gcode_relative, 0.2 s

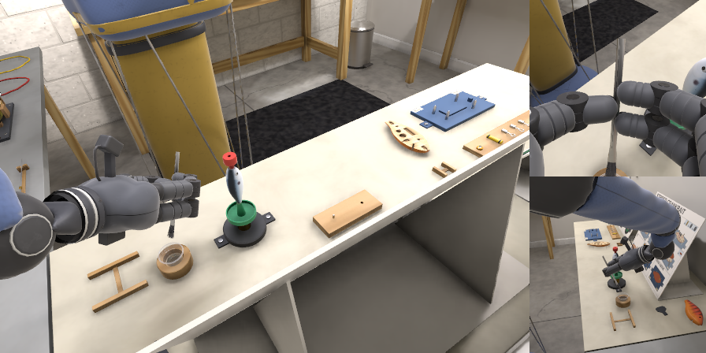R 612 -172 136, -56 61 -55, 74 67 -2, 0, tips 0 -12 159, 15 9 160, -15 8 160. Base. Camera 1036 -198 484, -68 30 -66, 48 87 -10

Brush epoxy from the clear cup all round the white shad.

G91 G1 X0.0 Y0.2 Z-0.9 A0.5 B0.6 C-0.7 S0.5
M100 (base) 0.1 0.1 0.0
